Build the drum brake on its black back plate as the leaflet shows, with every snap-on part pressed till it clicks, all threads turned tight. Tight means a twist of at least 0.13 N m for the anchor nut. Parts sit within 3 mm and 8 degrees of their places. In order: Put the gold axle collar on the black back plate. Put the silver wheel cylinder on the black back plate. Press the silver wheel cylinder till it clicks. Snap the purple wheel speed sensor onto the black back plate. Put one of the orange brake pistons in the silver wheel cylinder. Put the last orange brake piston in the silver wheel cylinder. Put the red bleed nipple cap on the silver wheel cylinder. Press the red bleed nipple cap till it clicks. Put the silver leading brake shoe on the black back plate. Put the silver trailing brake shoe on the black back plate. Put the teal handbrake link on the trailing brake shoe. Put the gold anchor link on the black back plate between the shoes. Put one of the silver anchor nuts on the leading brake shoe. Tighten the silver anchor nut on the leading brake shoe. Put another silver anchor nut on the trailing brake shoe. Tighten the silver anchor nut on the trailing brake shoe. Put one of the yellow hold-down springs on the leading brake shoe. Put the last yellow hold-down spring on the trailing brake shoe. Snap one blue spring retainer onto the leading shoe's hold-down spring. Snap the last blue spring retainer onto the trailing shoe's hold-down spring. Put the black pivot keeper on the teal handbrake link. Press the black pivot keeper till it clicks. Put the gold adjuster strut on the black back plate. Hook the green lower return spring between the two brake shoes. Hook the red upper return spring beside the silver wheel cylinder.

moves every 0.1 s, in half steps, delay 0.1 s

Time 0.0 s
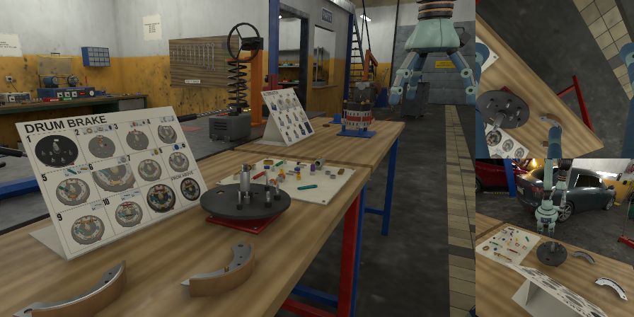C515 R598514426500600499487499401142t500418647i571541647m429541647e680434445

hold
B502502498
B508506494
B517511487
B526516481
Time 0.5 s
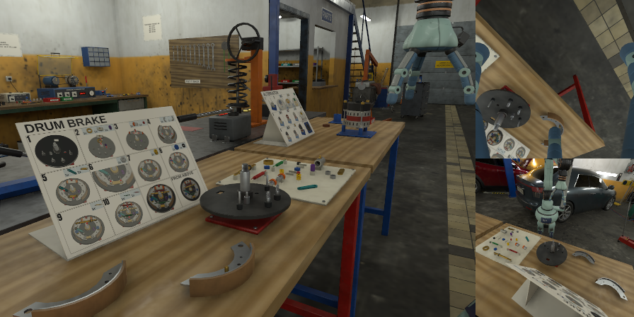C515 R595514426500600499485499401142t500418647i571541647m429541647e677434443

B533521475
B539525470
B544528467
B550531463
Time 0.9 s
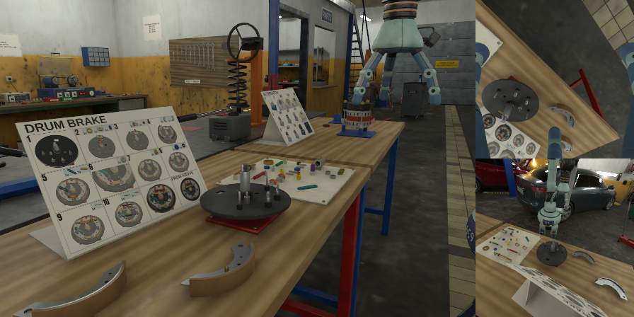C515 R575514425500600499476499403142t500418647i571541647m429541647e658434436

B552532461
B554534459
B553533460
B552532461
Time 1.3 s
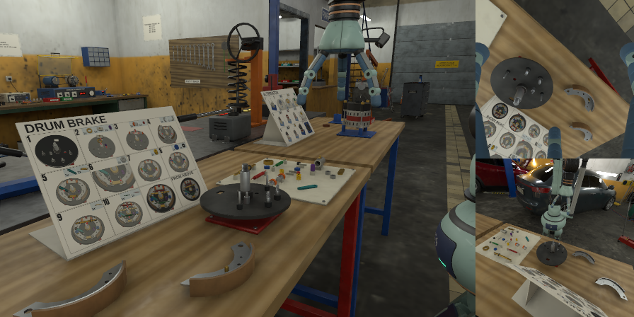C515 R547514428500600499465499406142t500418647i571541647m429541647e632434428

B549531463
B546529465
B540525470
B534521474
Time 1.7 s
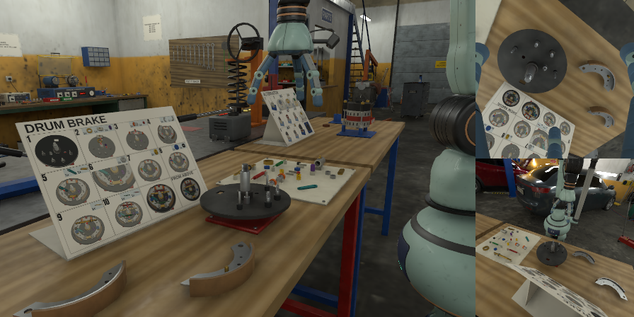C515 R524515433500600499455499411142t500418647i571541647m429541647e608434424

B527517479
B519513485
B511507492
hold
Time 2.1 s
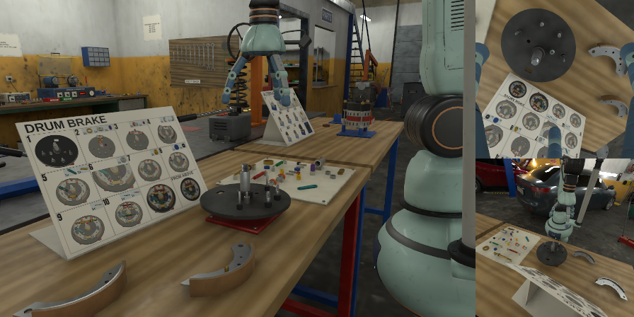C515 R513515436500600499451500413142t500418647i571541647m429541647e598434423

hold
hold
hold
hold
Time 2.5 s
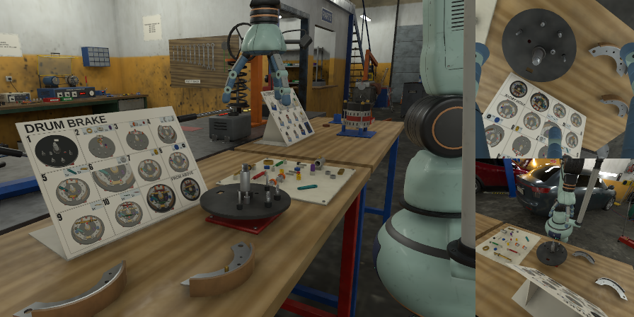C515 R514514436500600499451499413142t500418647i571541647m429541647e598434423

hold
hold
hold
hold
R501480508
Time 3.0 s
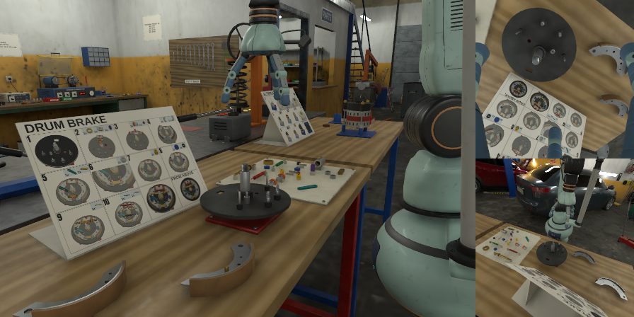C515 R514514436500600499451499413142t500418647i571541647m429541647e598434423

R504464524t500505500i495497500m505497500
R507474560t500512500i490494500m510494500
R510498594i490494500m510494500
R512520611t500509499i491495499m509495499
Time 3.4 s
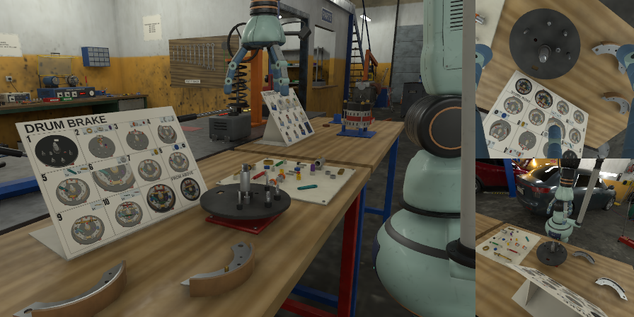C515 R515509446499600499451499413130t500426647i563536647m437536647e597434423

R514536618t500506500i491495500m509495500
R512546617t500506500i490495500m510495500
R512550614t500506500i490494500m510494500
R513552612t500507500i490494500m510494500
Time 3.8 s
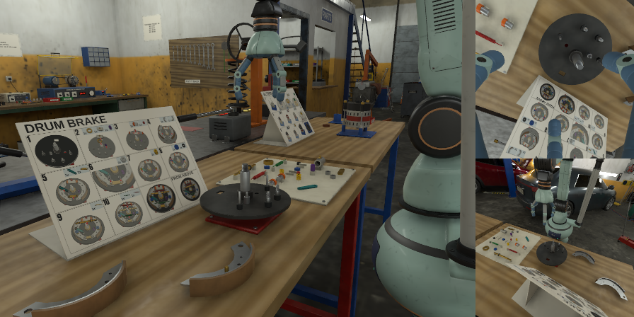C515 R518517471500600498451498413108t500435647i552530647m448530647e588436428

R515554614t500507500i490494500m510494500
R512554614t500508500i490494500m510494500
R513556615t500508500i490494500m510494500
R512556614t500509500i490494500m510494500
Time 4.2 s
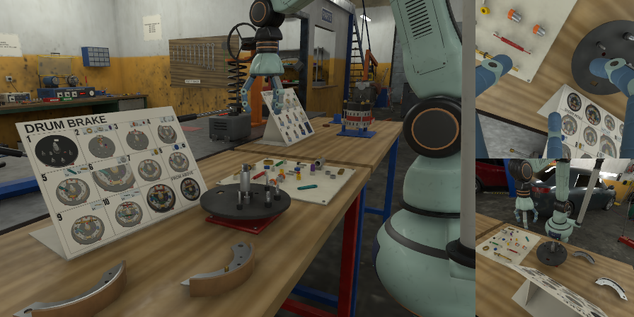C515 R520529496499600499451499413083t500444647i541523647m459523647e578440441

R512556614t500509500i496497500m505497500
R513556615t500511500i495497500m505497500
R513556615t500512500
R513554612t500504499i493496498m507496498
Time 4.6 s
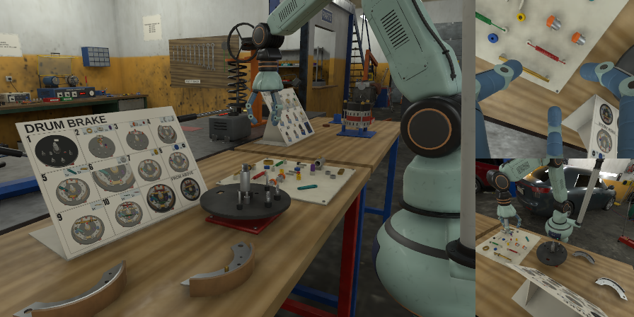C515 R523541521500600499451499413064t500456647i533519647m467519647e570450458

R512556614503502500500t500517496i476486491m524486491
R510560613t500506499i493496498m507496498
R511564608503500500500t500517496i484491494m515491494
R511568605t500495502i513508504m487508504
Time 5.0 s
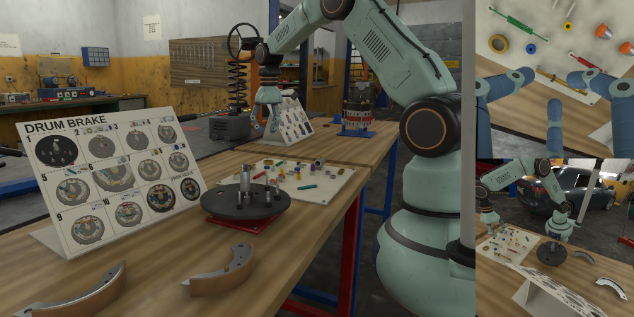C515 R525553546500600499450499413033t500469645i519511643m481511643e566465477

R511574600
R509580583
R506584565
R502570538
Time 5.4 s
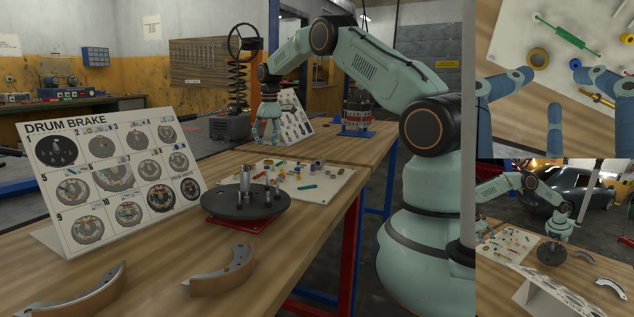C515 R528569566500600499450499413053t500465646i530517646m471517646e564486493

R498552514
R499528502
hold
hold
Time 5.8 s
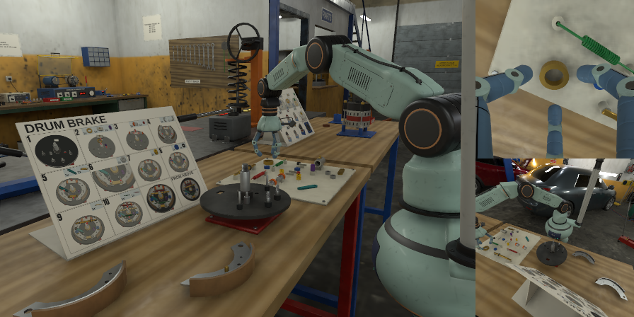C515 R528578569500600500450500413055t500464646i531518646m469518646e564490495

hold
R497502500500514500500
R496506502500526500500
R496516502500522500500
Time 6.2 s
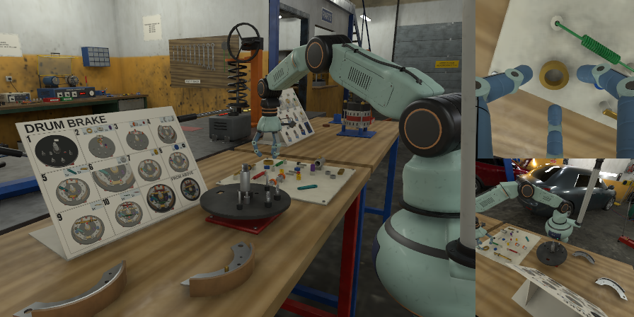C515 R528579569500600500444500417055t500464646i531518646m469518646e563491495

R497526500500516500500
R500530500
R500526500
R500514500
